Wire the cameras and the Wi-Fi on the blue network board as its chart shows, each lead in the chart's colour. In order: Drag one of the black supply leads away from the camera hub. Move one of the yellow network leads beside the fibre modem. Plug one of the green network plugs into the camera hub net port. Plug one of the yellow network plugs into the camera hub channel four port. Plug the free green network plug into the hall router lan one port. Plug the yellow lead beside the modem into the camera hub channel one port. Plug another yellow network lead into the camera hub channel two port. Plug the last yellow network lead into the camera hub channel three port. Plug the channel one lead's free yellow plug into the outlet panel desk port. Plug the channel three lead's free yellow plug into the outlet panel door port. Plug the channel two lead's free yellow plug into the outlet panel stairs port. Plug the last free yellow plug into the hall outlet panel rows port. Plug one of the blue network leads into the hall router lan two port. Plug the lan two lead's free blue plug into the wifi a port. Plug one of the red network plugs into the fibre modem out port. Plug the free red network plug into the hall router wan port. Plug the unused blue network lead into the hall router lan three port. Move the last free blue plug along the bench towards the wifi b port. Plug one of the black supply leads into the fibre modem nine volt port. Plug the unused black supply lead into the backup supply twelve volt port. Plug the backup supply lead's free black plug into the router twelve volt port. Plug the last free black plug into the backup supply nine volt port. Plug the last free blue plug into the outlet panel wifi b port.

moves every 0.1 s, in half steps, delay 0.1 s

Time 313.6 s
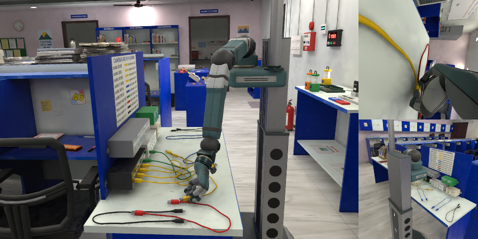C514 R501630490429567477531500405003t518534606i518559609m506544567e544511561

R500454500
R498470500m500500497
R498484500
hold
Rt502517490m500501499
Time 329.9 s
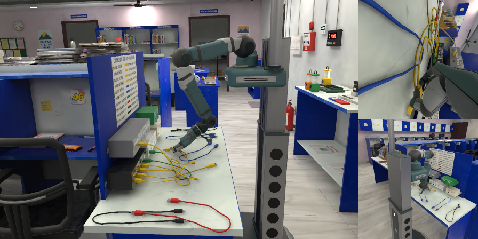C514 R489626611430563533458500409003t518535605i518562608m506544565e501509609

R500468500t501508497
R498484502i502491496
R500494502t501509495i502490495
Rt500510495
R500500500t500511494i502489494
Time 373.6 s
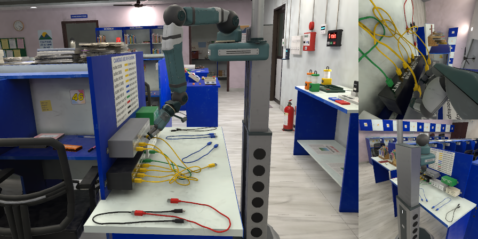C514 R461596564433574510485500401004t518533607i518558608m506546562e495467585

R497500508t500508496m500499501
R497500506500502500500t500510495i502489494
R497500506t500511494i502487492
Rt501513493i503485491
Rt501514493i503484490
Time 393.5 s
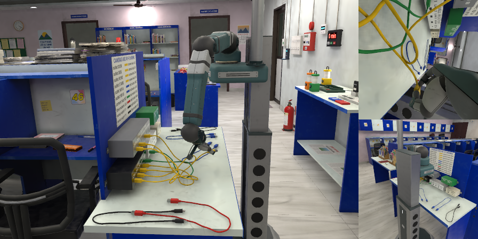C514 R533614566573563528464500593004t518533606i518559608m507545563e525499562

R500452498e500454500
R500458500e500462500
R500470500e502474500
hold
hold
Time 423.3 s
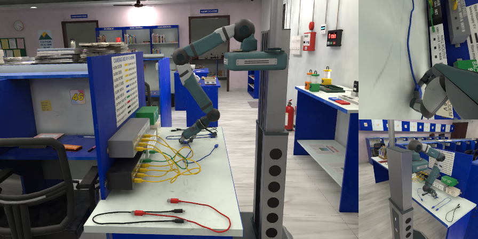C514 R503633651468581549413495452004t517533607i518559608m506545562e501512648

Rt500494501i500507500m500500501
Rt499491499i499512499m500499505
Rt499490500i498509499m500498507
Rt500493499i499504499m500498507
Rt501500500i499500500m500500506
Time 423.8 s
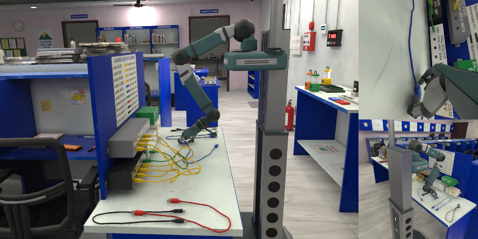C514 R503633651468581549413495452020t516522607i518570608m506544568e501512648

Rt501503500m500500505
R500496500
R500478500
R500460500
R500454500
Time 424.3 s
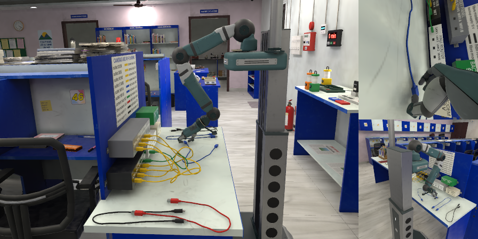C514 R503631651468581549413495452018t517524606i517570608m506543574e501511648

R500460500
R500476500
hold
hold
hold
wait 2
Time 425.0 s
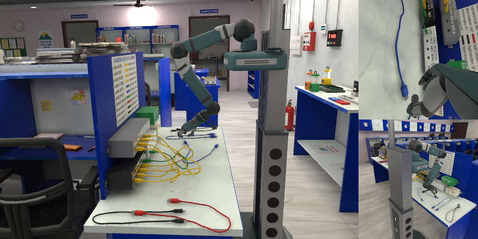C514 R503624651468581549413495452018t517524606i517570608m506543574e499504648

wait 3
R494500502489508493500
R490500503481518486500
R488500505476522482500
R490500505478522482500
R494500504487514489500
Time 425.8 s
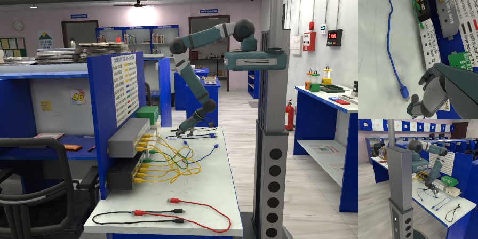C514 R502624652484590540407499464018t517524606i517570608m506543574e497496650

R498500502494506495500
R500500500
R500500500500500500500
R500500500
hold
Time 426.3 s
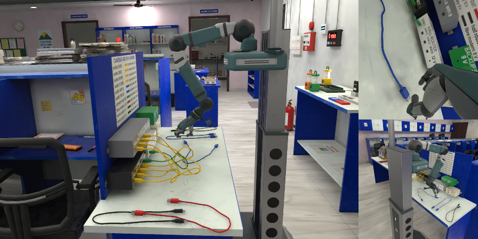C514 R501624652487591538406500467018t517524606i517570608m506543574e497495651

hold
R506508498i500499500
R514518497t500505498i501494498m500500499
R514530497t499501499i500498499m500500501
R508536497t500506498i501494498m500500498
R502536498t500500501i500499501m500500501
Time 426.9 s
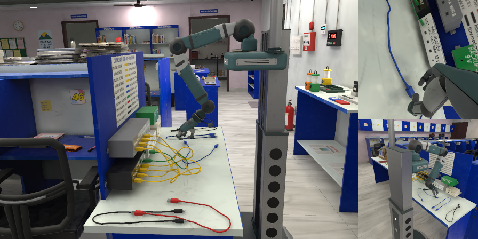C514 R503629651487591538406500467013t517526605i517566606m506543574e498499650

R500528498t501504499i501496499m500500498
R500516500t500498501i499503501m500500501
Rt500498501i499503501
hold
hold
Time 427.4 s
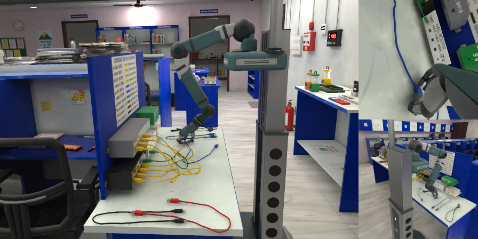C514 R504634651487591538406500467013t517527606i517567607m506543574e499504650

Rt500505500i500495500
hold
hold
Ri500495500
Ri500495500
Rt500501500i500495500
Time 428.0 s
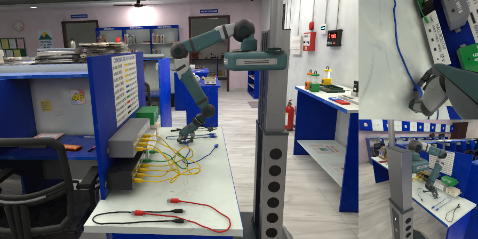C514 R504634651487591538406500467006t517532606i518562608m506543574e499504650

Rt500499500i500499500
Rt501501499i501498499m500500499
Rm500500497
Rt501504499i501497499
Rt500503499m500500497
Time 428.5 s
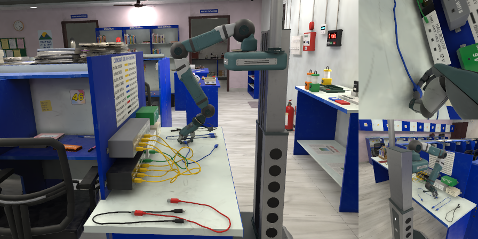C514 R504634651487591538406500467004t518532606i519559608m506543572e499504650

Rm500500497
R500500500502498500500i500497498m500500497
R500502498510488505500m500500497
R500502498521478512500
R502502500538464521500
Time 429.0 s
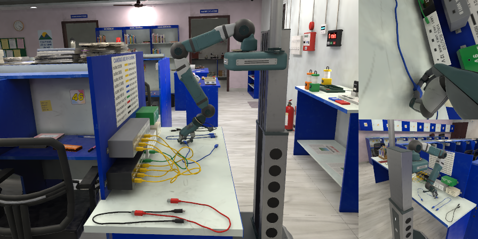C514 R503634651482589542408500462003t518533606i518559608m506543567e500506649

R502502498551456530500
R504504498547462528500
R502502498534474523500
R500502500519486514500
hold
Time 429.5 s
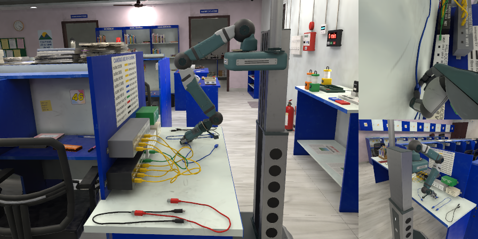C514 R502633651453566559422500438003t518533606i518559608m506543567e504518646

hold
R500502500500500500500
Rt500503499i501495498m500501500
Rt501508496i502490495
R500500500t502514493i503485492m500501499
R500490500t502516491i503483490m500501498
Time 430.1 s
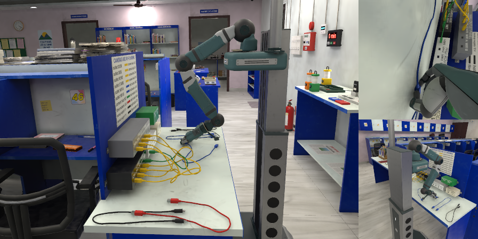C514 R502633651450563560423500436003t518533606i519559608m506544567e505520645

R500480502m500500497
R500462502t502517491
R500452500m500500498
R500456500
R500470500
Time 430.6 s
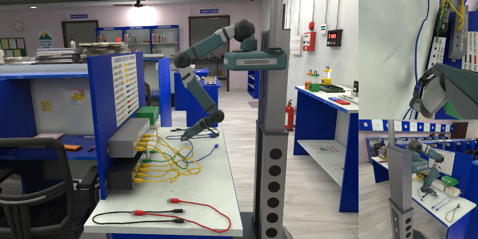C514 R502625651450563560423500436003t518533607i519558608m507545563e502513645

R500484502
hold
hold
hold
hold
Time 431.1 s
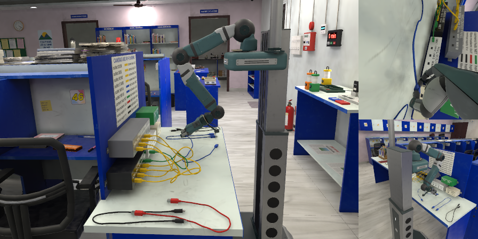C514 R502622652450563560423500436003t518533607i519558608m507545563e501511646

R504496482500494500500
R513492461500486502500
R526486430500474504500
R538480406500462504500
R551476389500454504500
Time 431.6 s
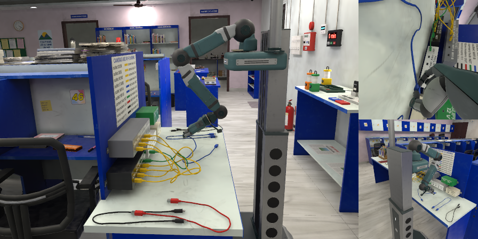C514 R507619639440562550435499424003t518533607i519558608m507545563e502513632

R556472383499448506500
R554472379497446506500
R546472378498444502500
R537474372498444500500
R533474369498446498500
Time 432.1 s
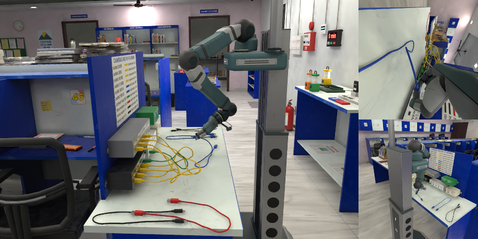C514 R517613610423560520472497404003t518533607i519558608m507545563e509514604

R541476370500448498500
R552474373500450498500
R566474378500450498500
R577474385500452496500
R584476399500454496500
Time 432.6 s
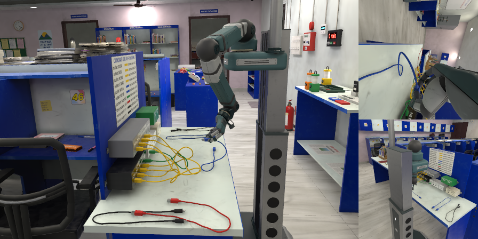C514 R530606578422561485517497401003t518533607i519558608m507545563e529502572

R585478413500460498500
R569482436500468498500
R549488458500480498500
R526494478500490498500
hold
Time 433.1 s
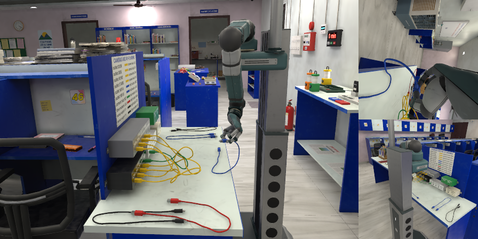C514 R546602560430563465543497410003t518533607i519558608m507545563e551493558

R504500498500498500500
R502500500
B501500500
B509500500
B523500499
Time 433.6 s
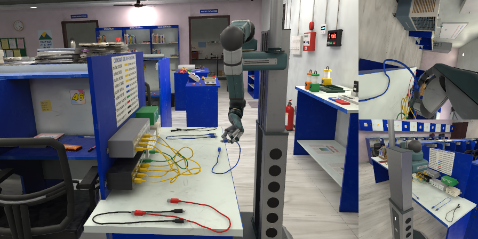C514 R546602559431563464544497410003t518533607i519558608m507545563e551492557

B538500498
B550500498
B558500498
B559500498
B553500498
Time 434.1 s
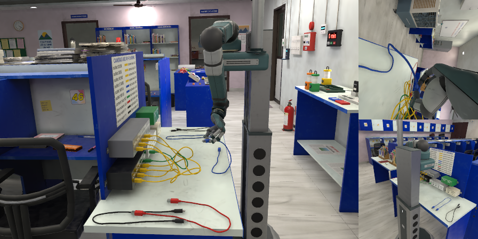C514 R520602562431563464543497410003t518533607i519558608m507545563e526492560

B543500498
B530500499
hold
hold
hold
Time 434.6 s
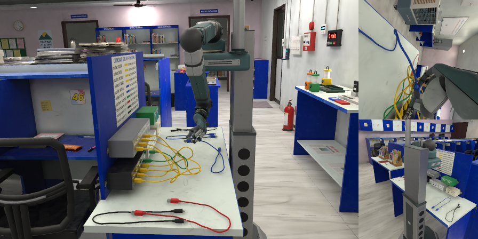C514 R507602563431563465543496410003t518533607i519558608m507545563e513492561

hold
hold
hold
hold
hold
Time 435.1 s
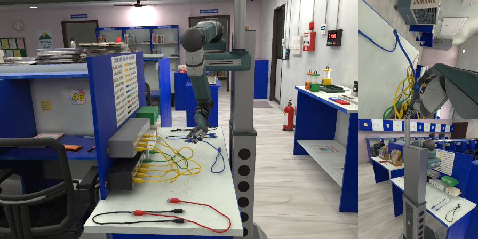C514 R508602563431563465543497410003t518533607i519558608m507545563e513492561

hold
hold
R489506511500506500500
R476512526500512500500t503517490
R452520549500522500500
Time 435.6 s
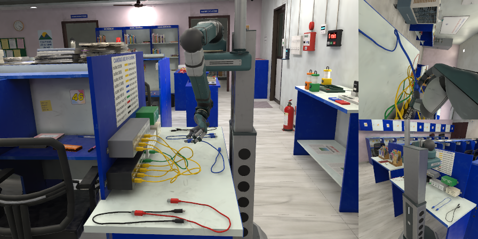C514 R506603565429563467540497408003t518533607i519558608m507545563e510494562

R434522564500532500500
R421524577500538500500
R417526582500542500500
R421538577500540500500
R426550569500536500500
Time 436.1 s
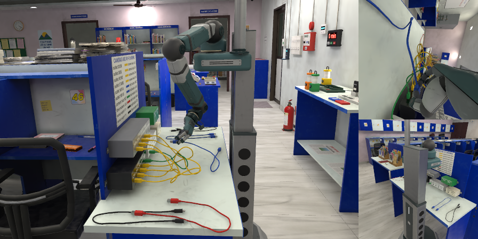C514 R487610584423563491509496400004t519533607i519558608m507545563e489503578

R434552552500530500500
R441544535500524500500
R456528520502516500500
R471512511502510500500
R484502503
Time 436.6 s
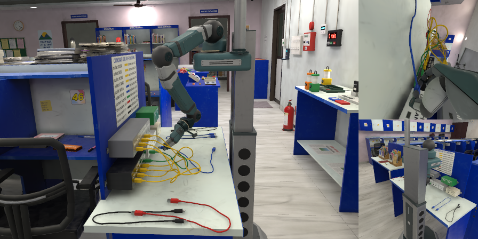C514 R474620593423563506490497401004t519533607i519558608m507545563e479509590

R494500501
hold
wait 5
R502500502
hold
hold
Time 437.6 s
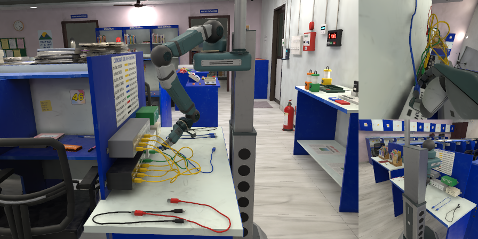C514 R473620593423563506489497401004t519533607i519558608m507545563e478508590

hold
R492504505500502500500
R487508511502506500500
R480514520502508500500
R476516524504510502500
R474512522504510502500
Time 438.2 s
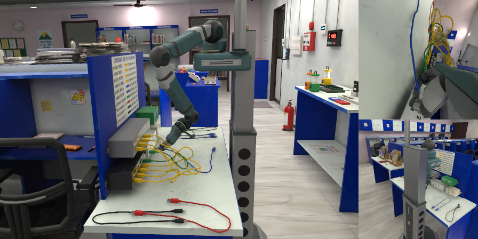C514 R469622597423562511484498401004t519533607i519558608m507545563e476510594

R478508518502508500500t501518490i502483489
R481504510502506500500
R484500505
R486498503500504500500
R488500505
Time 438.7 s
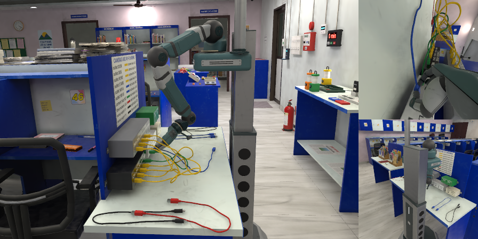C514 R465623600423562516479500402003t518533607i520558608m507545563e473509598

R489500507500504500500
R491500509500504500500
R491500509500504500500
R491500509
hold
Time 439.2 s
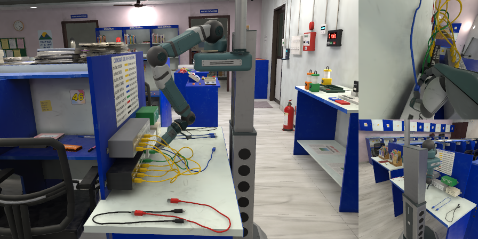C514 R464623601424562517478500403003t518534606i520559608m507545563e473509599

hold
hold
hold
R493502507
hold
hold
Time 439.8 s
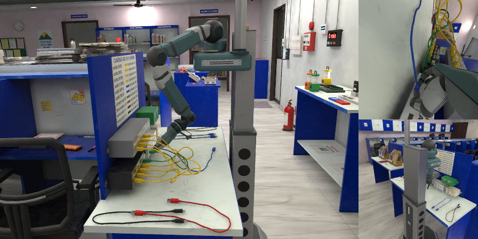C514 R464623601424562517478500403003t518534606i520559608m507545563e472509599

hold
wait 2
R492500505494506501500
R495500507488508501500
R495500507488508501500
hold
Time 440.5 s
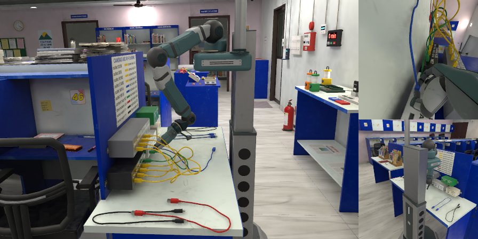C514 R464623601424563516475494403002t517535606i520559608m507545563e473511600

R495500507506500499500
R494500505516494499500
R494502505520492498500
R494502505518492498500
Rt502515492
